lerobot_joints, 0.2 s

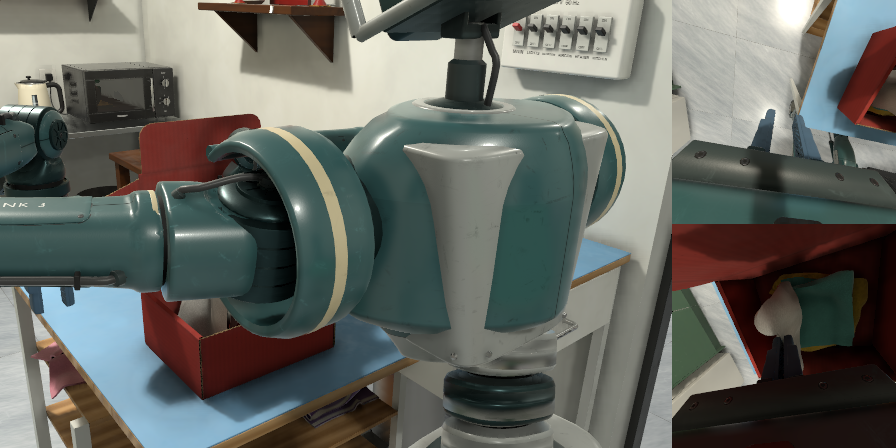R joints 82 16 -86 89 -94 77 -107, 463 37 148, 2 26 -97, -1 -97 -26, 3. L joints 104 72 -98 118 96 -92 46, 386 319 214, 1 0 -100, 1 -100 0, 25. Torso joints 406. Base. Camera -368 501 570, 72 -61 -33, -64 -77 3
{"right_j1.pos": 82.3, "right_j2.pos": 16.1, "right_j3.pos": -85.9, "right_j4.pos": 89.1, "right_j5.pos": -94.0, "right_j6.pos": 77.4, "right_j7.pos": -106.7, "right_grip.pos": 3, "left_j1.pos": 104.3, "left_j2.pos": 72.2, "left_j3.pos": -98.4, "left_j4.pos": 118.1, "left_j5.pos": 95.8, "left_j6.pos": -92.4, "left_j7.pos": 45.9, "left_grip.pos": 23, "t1.pos": 405.9, "forward.pos": 0.0, "left.pos": 0.0, "turn_left.pos": 0.0}

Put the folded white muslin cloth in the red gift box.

{"right_j1.pos": 82.1, "right_j2.pos": 17.1, "right_j3.pos": -86.6, "right_j4.pos": 89.6, "right_j5.pos": -94.3, "right_j6.pos": 78.1, "right_j7.pos": -107.0, "right_grip.pos": 0, "left_j1.pos": 104.3, "left_j2.pos": 72.2, "left_j3.pos": -98.4, "left_j4.pos": 118.0, "left_j5.pos": 95.8, "left_j6.pos": -92.4, "left_j7.pos": 45.9, "left_grip.pos": 23, "t1.pos": 405.9, "forward.pos": 0.0, "left.pos": 0.0, "turn_left.pos": 0.0}
